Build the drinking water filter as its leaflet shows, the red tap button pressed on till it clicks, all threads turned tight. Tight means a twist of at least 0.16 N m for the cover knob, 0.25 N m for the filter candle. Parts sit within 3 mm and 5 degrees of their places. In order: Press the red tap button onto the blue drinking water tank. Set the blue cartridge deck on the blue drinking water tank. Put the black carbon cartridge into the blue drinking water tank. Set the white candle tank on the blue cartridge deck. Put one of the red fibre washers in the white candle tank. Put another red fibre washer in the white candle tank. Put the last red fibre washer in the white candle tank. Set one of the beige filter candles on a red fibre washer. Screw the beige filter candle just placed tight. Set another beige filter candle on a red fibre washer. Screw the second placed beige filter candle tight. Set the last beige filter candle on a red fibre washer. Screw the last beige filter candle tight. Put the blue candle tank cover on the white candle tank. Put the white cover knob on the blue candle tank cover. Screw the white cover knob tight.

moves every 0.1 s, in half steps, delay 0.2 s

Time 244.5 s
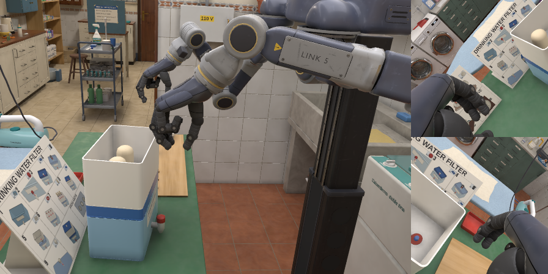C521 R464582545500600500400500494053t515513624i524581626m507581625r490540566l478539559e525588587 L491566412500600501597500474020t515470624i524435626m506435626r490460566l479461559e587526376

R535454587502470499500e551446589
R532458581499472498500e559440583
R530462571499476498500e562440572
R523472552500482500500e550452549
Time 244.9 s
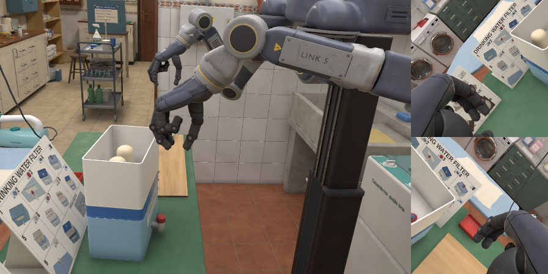C521 R471573562499600501403499475053t515513624i524581626m507581625r490540566l479539559e534580603 L491566412500600501597500474020t515470624i524435626m506435626r490460566l479461559e587526376

R515482531500488500500e528472525
R508492514499494498500
hold
hold
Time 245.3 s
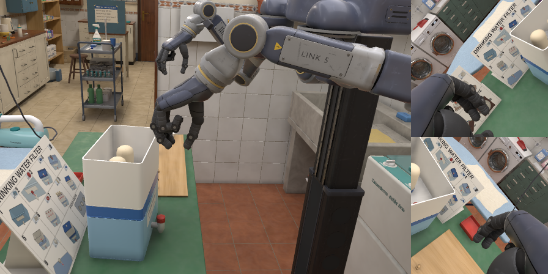C521 R476566576499600501409500458053t515513624i524581626m507581625r490540566l479539559e545570614 L491566412500600501597500474020t515470624i524435626m506435626r490460566l479461559e587526376

R502498499
R503498501
B500495499
B501486497
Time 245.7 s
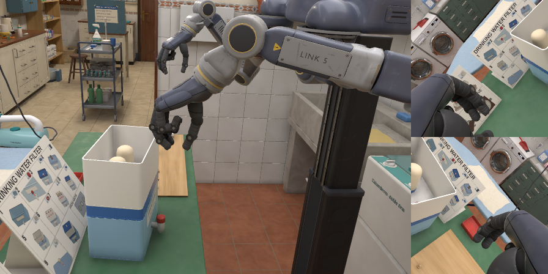C521 R476565576500600500409500458053t515513624i524581626m507581625r490540566l479539559e545570615 L490566412500600501597500474020t515470624i524435626m506435626r490460566l479461559e587526376

B502475494
B503466492
B503457490
R500502512498500501500 B504450488
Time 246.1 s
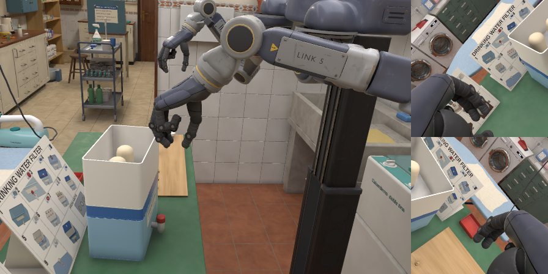C521 R476565581500600501409500459053t515513624i524581626m507581625r490540566l479539559e545570621 L489567417500600501596500474020t515470624i524435626m506435626r490460566l479461559e585526382

R503500505 B504445487
B504442487
B504440486
B504440485
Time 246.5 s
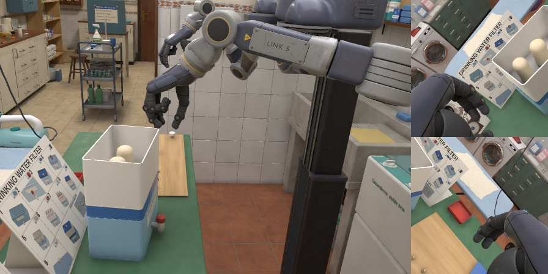C521 R475565608500600500408500462053t515513624i524581626m507581625r490540566l479539559e546570643 L482566444500600500595500470020t515470624i524435626m506435626r490460566l479461559e577526403

B504441486
B504444487
B504449488
B504456489
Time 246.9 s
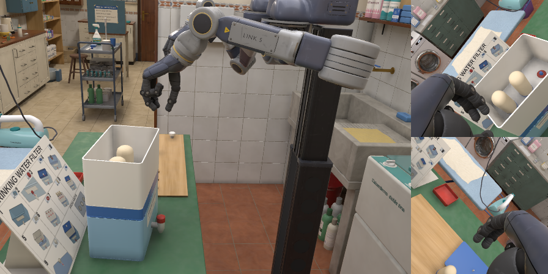C521 R476565635500600500406500465053t515513624i524581626m507581625r490540566l479539559e548570670 L477566470500600501594500466020t515470624i524435626m506435626r490460566l479461559e569526429

B503464491
B502473494
B501483496
B501492498
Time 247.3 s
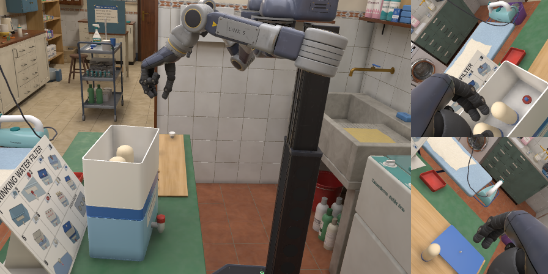C521 R477566663500600500405500469053t515513624i524581626m507581625r490540566l479539559e550570691 L471566498500600500593500463020t515470624i524435626m506435626r490460566l479461559e563526450

B501494499
B503488497
B505477494
B507467492
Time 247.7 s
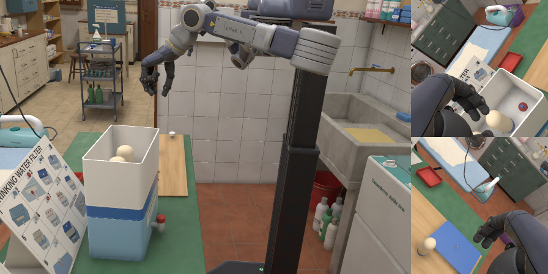C521 R478565668500600500405500470053t515513624i524581626m507581625r490540566l479539559e550570697 L471566503500600501593500462020t515470624i524435626m506435626r490460566l479461559e562527455

B508458490
B510451488
B511446487
B512443486
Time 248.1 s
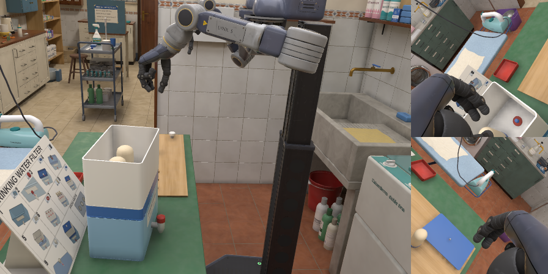C521 R477565683500600501404500472053t515513624i524581626m507581625r490540566l479539559e551570711 L467567518500600501592500460020t515470624i524435626m506435626r490460566l479461559e556526469

B512441485
B512440485
B511441486
B511444486
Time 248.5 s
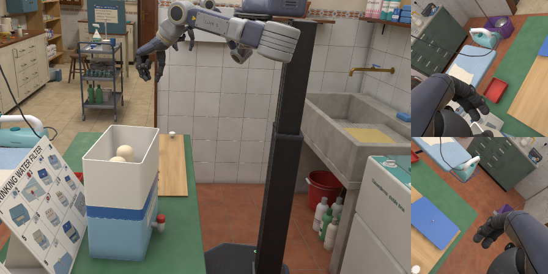C521 R478565713500600500403500476053t515513624i524581626m507581625r490540566l479539559e553570737 L460566549500600501590500456020t515470624i524435626m506435626r490460566l479461559e548526495

B510449487
B509456489
B508464491
B506472493
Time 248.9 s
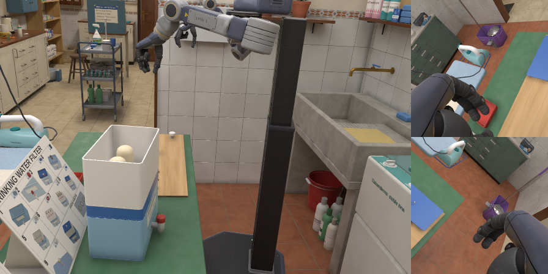C521 R480566743500600500402500480053t515513624i524581626m507581625r490540566l479539559e556570762 L455566580500600500588500452020t515470624i524435626m506435626r490460566l479461559e540526521

B504482496
B502492498
hold
hold
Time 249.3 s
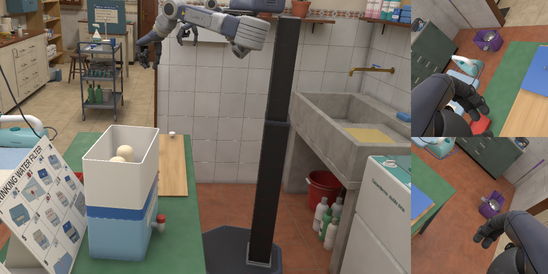C521 R481566757500600500402500483053t515513624i524581626m507581625r490540566l479539559e557570776 L453566594500600500587500450020t515470624i524435626m506435626r490460566l479461559e537527535

hold
hold
hold
L501510513t500503501i499498500m500498500
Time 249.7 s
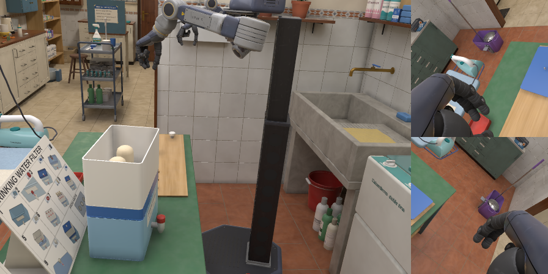C521 R481565757500600500402500483053t515513624i524581626m507581625r490540566l479539559e557570776 L453566594500600501587500450020t515470624i524435626m506435626r490460566l479461559e537526535

L503524520500502500500t500511501i499490500m500489500
L503544531500504500500t500519500i500482500m500482500
L501562544500506500500t500519500i500482500m500482500
L502574553500506500500t500512499e457524503
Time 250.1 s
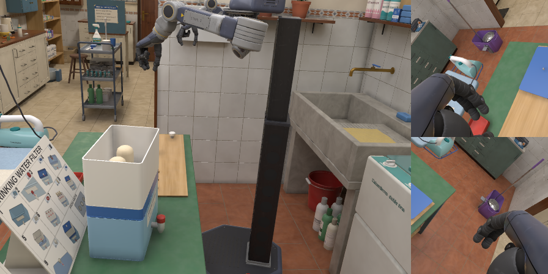C521 R481565758500600500401500483053t515513624i524581626m507581625r490540566l479539559e557570776 L452569597501600500586500450027t515474625i524432626m506432626r490460566l479461559e535527535

L501580558501506502500e452532506
L500582561499508503500
L500582561498508501500
L502580560500506500500
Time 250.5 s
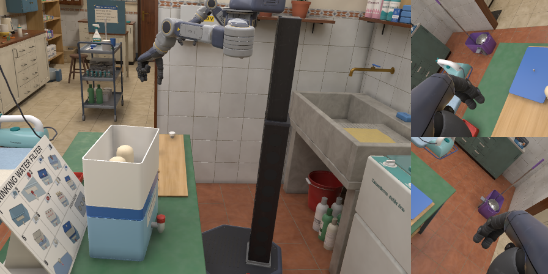C521 R481565757500600500402500483053t515513624i524581626m507581625r490540566l479539559e557570776 L452585608501600501584500446063t515492624i524414626m506414626r490460566l479461559e526533535

L501582558501506502500
L501582558501508502500
L501582558500508500500
L501582558498506501500e462566540
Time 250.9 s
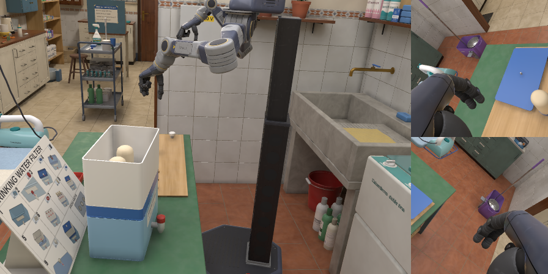C521 R481565757500600500402500483053t515513624i524581626m507581625r490540566l479539559e557570776 L451604622501600500581500441063t515492624i524414626m506414626r490460566l479461559e515547540

L500582561499506503500
L500582561501508502500
L501580558501508502500
L501574554501506502500
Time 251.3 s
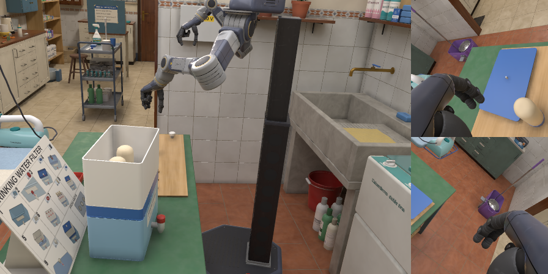C521 R481565757500600500402500483053t515513624i524581626m507581625r490540566l479539559e557570776 L451622635500600500577499437063t515492624i524414626m506414626r490460566l479461559e506562548

L502568548500504500500
L502550534500504500500
L501530521
L501514509
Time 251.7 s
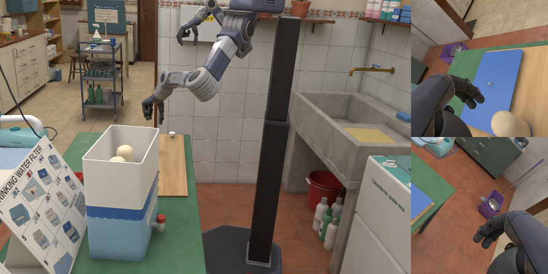C521 R481565758500600500402500483053t515513624i524581626m507581625r490540566l479539559e557570776 L451639647501600500574499433063t515492624i524414626m506414626r490460566l479461559e502574559

hold
hold
hold
hold
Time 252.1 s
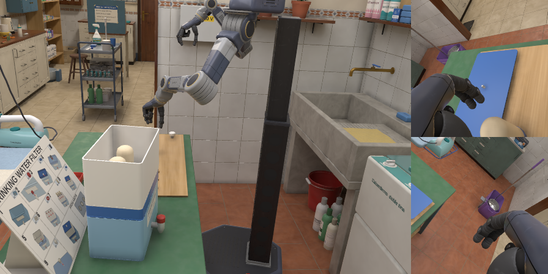C521 R481565758500600500402500483053t515513624i524581626m507581625r490540566l479539559e557570776 L451644651501600500573500432063t515492624i524414626m506414626r490460566l479461559e502577562

hold
L501500497
L500500496
hold
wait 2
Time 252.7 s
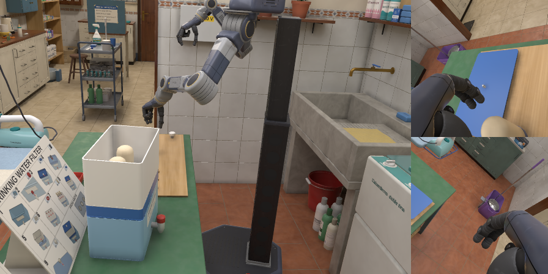C521 R481565758500600500402500483053t515513624i524581626m507581625r490540566l479539559e557570776 L450644650500600500574500432063t515492624i524414626m506414626r490460566l479461559e502577562

L501510497
L499522494499502503500
L499532494
L497538495e498506508
L498540497
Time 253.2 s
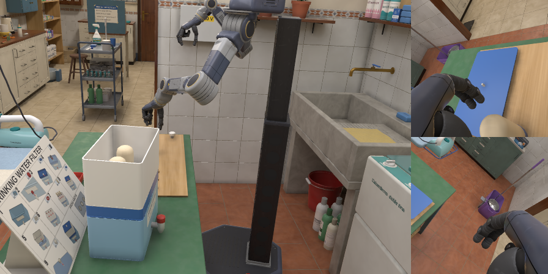C521 R481565758500600500402500483053t515513624i524581626m507581625r490540566l479539559e557570776 L450646650500600500573500432063t515492624i524414626m506414626r490460566l479461559e502578562

L502536499t500497501i500503500m500503500
L503528498t500494500i500501500m500502499
L502518499t500497500i500502500m500503500
L502508499t500496500i500502500m500503500
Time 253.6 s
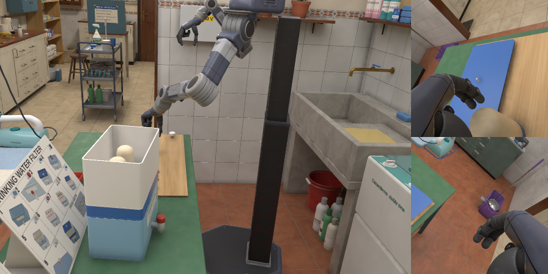C521 R481565758500600500402500483053t515513624i524581626m507581625r490540566l479539559e557570776 L449655649499600500573500432062t515492624i524415626m506415626r490460566l479461559e503580564

Lt500501500i500501500m500501500
hold
Lt500497500i500504500m500504500
Lt500489500i500512500m500512500
Lt500489500m500512500
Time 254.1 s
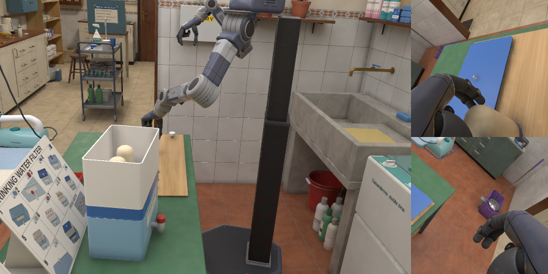C521 R481565758500600500402500483053t515513624i524581626m507581625r490540566l479539559e557570776 L449657649499600500573500432056t515488624i523417626m506418625r490460566l479461559e503581565

Lt500497500i500504500m501500500
Lt500494499i500500499m500501498r500500499
Lt501487498i499503499m500505498r500500497l501499498
Lt501483497i499506499m500508498
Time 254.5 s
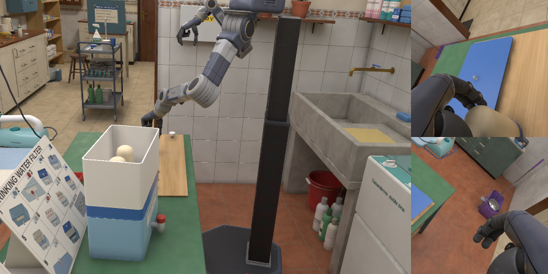C521 R481565758500600500402500483053t515513624i524581626m507581625r490540566l479539559e557570776 L449657649499600500573500432044t515484625i524425626m506424626r490460566l479461559e503581565

Li499507499m500508498r500500497l501500497
Lt501483497i499510499m500511498r500500497l500500498
Lr500500497l500500498
Lr500500497l500500498
Lt501482496r500500497l500499498
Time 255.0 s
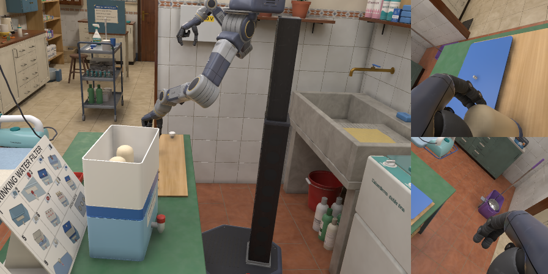C521 R481565758500600500402500483053t515513624i524581626m507581625r490540566l479539559e557570776 L449657649499600500573500432043t516482624i524424625m506424625r490460562l479461556e503581565

L501490497
L502480496r500499498l500499498
L503464489500496500500
L502448477500492500500
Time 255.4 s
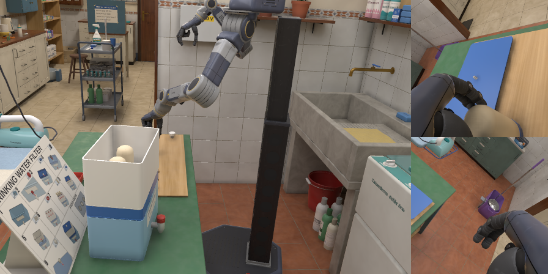C521 R481565758500600500402500483053t515513624i524581626m507581625r490540566l479539559e557570776 L449657649499600500573500432043t516482624i524425626m506425626r490460559l479460554e503581565

L502438454500482500500r499499499l500499499
L503436432502474499500
L503436418502470499500
L503434411500466500500r500499499l500500499e555472456
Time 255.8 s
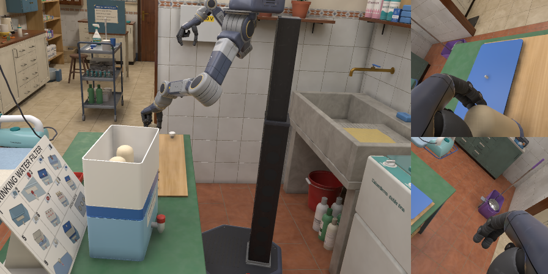C521 R481565758500600500402500483053t515513624i524581626m507581625r490540566l479539559e557570776 L449647644499600500578500437043t516482624i524425626m506425626r490459557l478459552e507578560

L504434408500464500500e556470461
L502436409499464498500
L502436409499466498500
L502434409500466500500
